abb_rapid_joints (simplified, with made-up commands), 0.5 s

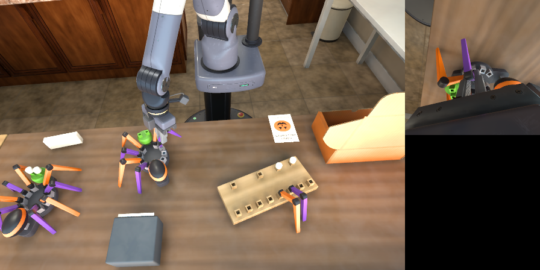R joints 30 37 101 -4 33 -157, 428 -225 81, 10 -11 -99, 76 65 1, 12. Torso joints 511. Base. Camera 876 -65 687, -59 -3 -80, 4 100 -7
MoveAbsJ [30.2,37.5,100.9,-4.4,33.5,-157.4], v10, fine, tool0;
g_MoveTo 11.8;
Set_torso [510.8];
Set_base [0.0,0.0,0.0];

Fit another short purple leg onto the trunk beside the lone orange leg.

MoveAbsJ [30.3,39.8,101.3,-4.7,30.8,-157.1], v40, fine, tool0;
g_MoveTo 0.1;
